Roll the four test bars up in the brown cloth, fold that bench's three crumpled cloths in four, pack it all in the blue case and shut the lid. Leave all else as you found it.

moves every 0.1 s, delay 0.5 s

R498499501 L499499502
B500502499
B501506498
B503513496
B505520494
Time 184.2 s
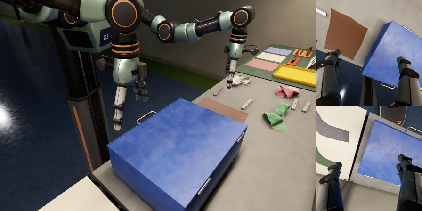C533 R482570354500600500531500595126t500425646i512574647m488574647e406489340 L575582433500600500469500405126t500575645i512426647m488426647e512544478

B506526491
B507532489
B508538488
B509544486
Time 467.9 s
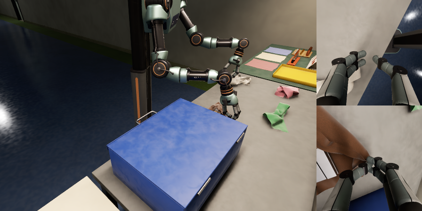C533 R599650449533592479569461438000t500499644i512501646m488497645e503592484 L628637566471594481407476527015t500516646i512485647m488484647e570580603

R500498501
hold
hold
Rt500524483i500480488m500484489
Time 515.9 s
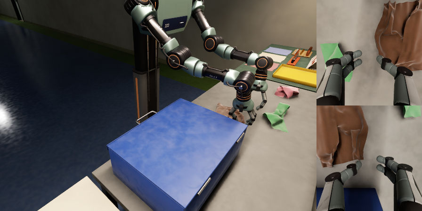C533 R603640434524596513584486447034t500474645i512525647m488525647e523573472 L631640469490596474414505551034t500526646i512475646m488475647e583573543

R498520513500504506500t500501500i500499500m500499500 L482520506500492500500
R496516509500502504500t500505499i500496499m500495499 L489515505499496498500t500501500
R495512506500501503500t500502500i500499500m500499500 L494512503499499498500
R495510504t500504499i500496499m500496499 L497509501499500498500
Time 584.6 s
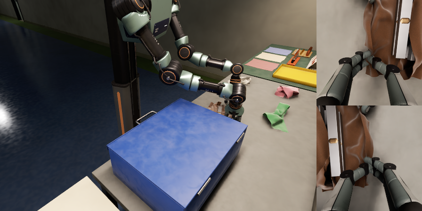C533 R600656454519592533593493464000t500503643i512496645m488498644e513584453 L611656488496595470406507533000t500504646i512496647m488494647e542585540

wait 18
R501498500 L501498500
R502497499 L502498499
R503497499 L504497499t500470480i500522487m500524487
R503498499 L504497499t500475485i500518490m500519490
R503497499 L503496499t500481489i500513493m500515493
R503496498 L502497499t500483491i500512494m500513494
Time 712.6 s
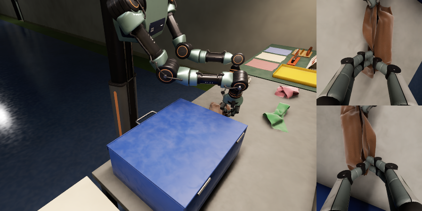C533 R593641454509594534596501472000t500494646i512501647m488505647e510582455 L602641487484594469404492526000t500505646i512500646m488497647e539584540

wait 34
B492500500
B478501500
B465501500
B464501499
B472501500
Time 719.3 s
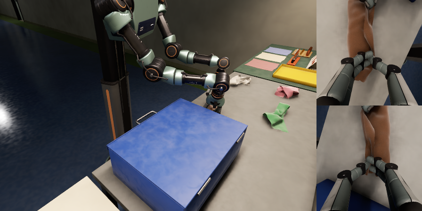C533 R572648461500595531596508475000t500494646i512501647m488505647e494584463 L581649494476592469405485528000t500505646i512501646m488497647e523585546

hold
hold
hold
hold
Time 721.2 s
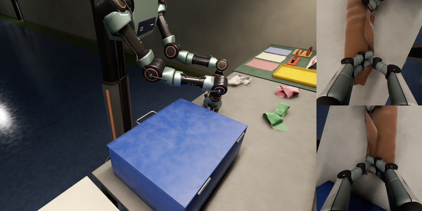C533 R568652463497595532596512475000t500494646i512501647m488505647e493585463 L579652495476592469405484529000t500505646i512501646m488498647e522586547

hold
hold
R497503501t500529481i500478486m500477487 L499502501t500472481i500520488m500523486
Rt500515490i500492493m500490493 L498502501t500486491i500506495m500509493
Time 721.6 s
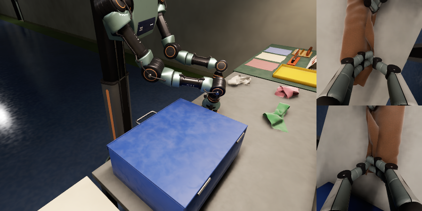C533 R567654463497595532596512475000t500494646i512501647m488505647e493585463 L578653495476592469405485529000t500505646i512501646m488498647e522586547

R496502502t500495498i500509499m500506499 L497502502t500505498i500489500m500492498
R496502502t500487500i500516500m500513500 L496501502t500514500i500484501m500485500
R496502502t500485501i500518501m500514501 Lt500516501i500480502m500483500
R497502501t500487501i500519502m500514501 L498501501i500487501m500483501
R498502501t500496500i500517502m500510500 L498501501t500504500i500494500m500486500
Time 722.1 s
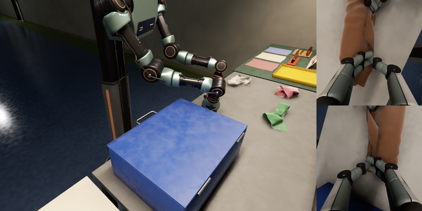C533 R567654463497595532596512475000t500494646i512501647m488505647e492585463 L578653495476592469405485528000t500505646i512501646m488498647e522586547

Ri500515502m500507500 L498500501i500499500m500489501
R499503500t500502500i500513502 L499500500t500499500m500492501
Ri500511503m500502501 Lt500499500
Rm500500501 Lm500497501
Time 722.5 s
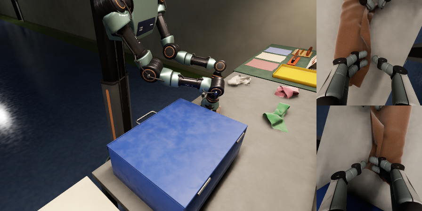C533 R565654464497595532596512475017t500481645i512512645m488517646e491586464 L577653496476592469405485529018t500520645i512483646m488485646e521587547

Rm500499501 Lm500499501
Ri500508503m500497500 Lm500501501
Ri500507503m500497500 Lm500502501
Rm500496500 Lm500502501
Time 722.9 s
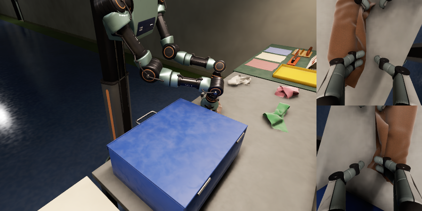C533 R565654464497595532596511475024t500481645i512519645m488523646e491586464 L576654496476592469405485529023t500520645i512482646m488477646e520587548

Ri500506503 Lm500502501
Rm500497500 Lm500502500
Ri500506502 Lm500503500
hold
Ri500505501
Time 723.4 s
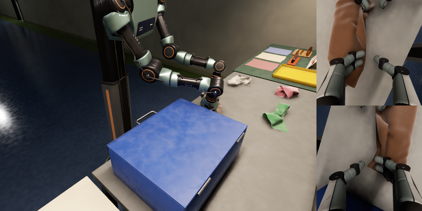C533 R565654464497595532596511475022t500481645i512520647m488520647e491586464 L577654496476592469405484529022t500519645i512482646m488479647e520587548

Lm500502499
Rt500499500i500506501m500502500 Lt500502500i500498500m500499499
R499498500501499503500t500495500i500511501m500505500 L500495500501501502500t500505500i500495500m500495499
R500492499501499505500 L501489499501501503500
R504487498501500505500i500510500 L503486499501501503500m500496500
R506485498501500503500 L504486498
R507485498501500501500i500504500 L505487499
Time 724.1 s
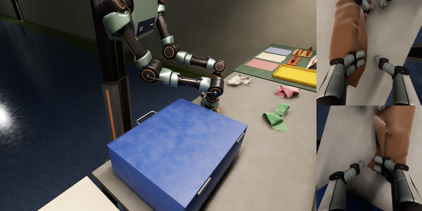C533 R565654464497595532596511475021t500481645i512519647m488518647e491586464 L577654496475592469405484529020t500520645i512482646m488482647e520587548

R506487498501500500500i500500499 L505488498
R508487498501500499500i500495499 L507489498
R509489498501500498500i500493499 L508490497500499499500
R511490497501501497500 L509491497499499498500
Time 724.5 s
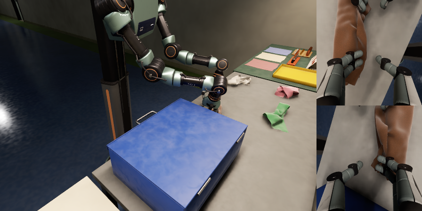C533 R567650463492594534596517476032t500476645i512529647m488522647e494584463 L578649495472591471407480530030t500524645i512477646m488477646e523585546

R512491497500501496500 L510492497499500497500
R508494498 L507494499
R503496500500500498500 L502497500
hold
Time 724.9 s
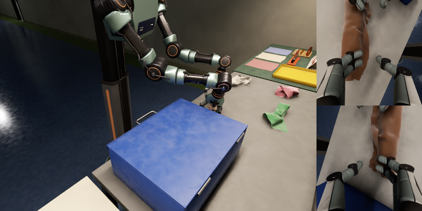C533 R570645462493593535596516477031t500476645i512526647m488522647e497582461 L581645494472592471406481529030t500524645i512477647m488477646e526584546

hold
R502489500 L494500506496497496500
R506479499500500499500 L490501511492495492500
R508472499499500498500 L486502516490495490500
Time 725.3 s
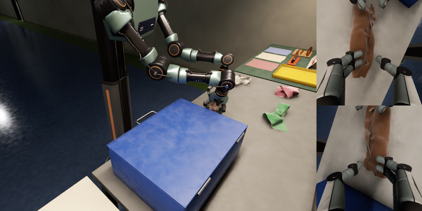C533 R574643461497593535596512476030t500476645i512523647m488523647e499581460 L584643493474592470406483529030t500524645i512477647m488477646e527583545

R506472500 L487501516490495490500
R506473500500500499500 L487502515490495490500
R508474499500501499500 L488502514491495490500
R509474499 L488502514491495490500
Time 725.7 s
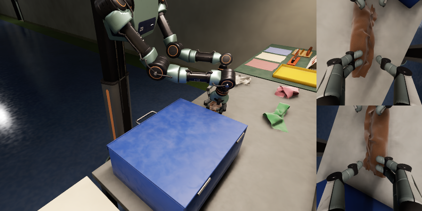C533 R576639461498593535596511476030t500476645i512523647m488523647e499580460 L583643495481591465404490527030t500524645i512477647m488477646e521587548

R507474499499500499500 L488501513490495491500
R507473499499500498500 L487502514490495491500
R506475499 L488502514491495491500
R503484500 L492500508494497494500
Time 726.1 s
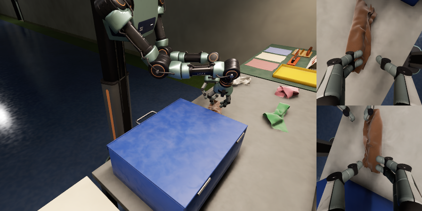C533 R579627461500594535596509475030t500476645i512523647m488523647e502578460 L578644501497587451402508520030t500524645i512477647m488477646e505594558

L496500503
hold
hold
hold
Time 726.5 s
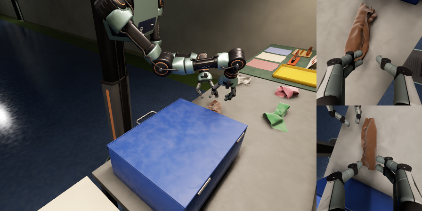C533 R582617460502594534596507475030t500476645i512523647m488523647e505576460 L574644506512579440403523511030t500524645i512477647m488477646e492597568

hold
R497504500499501500500 L502489510506501499500
R495510500499503500500 L506480518511502498500
R495513500499504500500 L509475522513503497500
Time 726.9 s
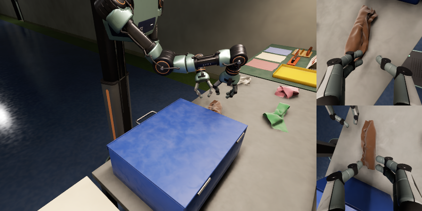C533 R583616460502594534597507475030t500476645i512523647m488523647e506575460 L573645507514578439404525509030t500524645i512477647m488477646e490597570

R495512499499503499500 L508477522513503497500
R495512499499503500500 L508476522513503497500
R494512499499503500500 L508476522513503497500
R494512499498503500500 L508476522513503497500
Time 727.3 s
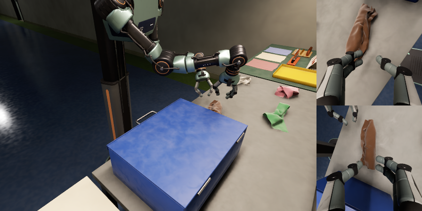C533 R582618460502594533596507473030t500476645i512523647m488523647e505576460 L575641511515582444404526512030t500524645i512477646m488477646e491597570

R494512499498504500500 L508476522513503497500
R495512500499504500500 L508476522513503497500
R495511500499503500500 L507478521512502497500
R496507499 L504485513508501498500
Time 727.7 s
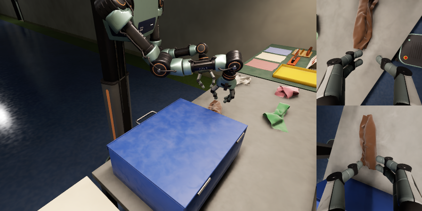C533 R581623460504595532595507468030t500476645i512523647m488523647e502578461 L578631521516590460406527521030t500524645i512477646m488477646e496597570

hold
R499499500 L499499500
hold
hold
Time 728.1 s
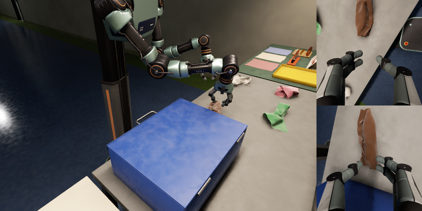C533 R579629459505595530593507464030t500476645i512523647m488523647e499581462 L582622530519595476408526530030t500524645i512477646m488477646e501596570

hold
hold
R498499499 B500501499
L499499500 B500502499
R498499499 B500503499
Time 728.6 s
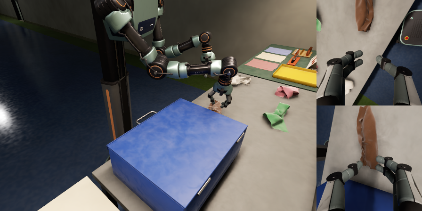C533 R579630459505596529593506463030t500476645i512523647m488523647e499581463 L582621531520596478408526531030t500524645i512477646m488477646e502596569

R498499499 B501503499
R498499498 B501504499
R498499498 B501504499
R497499498 B501504498
R496499498500499500500 B501505498
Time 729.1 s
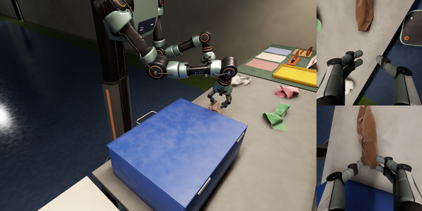C533 R579630459505595529593506463030t500476645i512523647m488523647e499581463 L583621532519596478408526531030t500524645i512477646m488477646e502596569

R496499497 B501506498
R497499497 B501506498
R497499498 B502506497
R497499497 B502507497
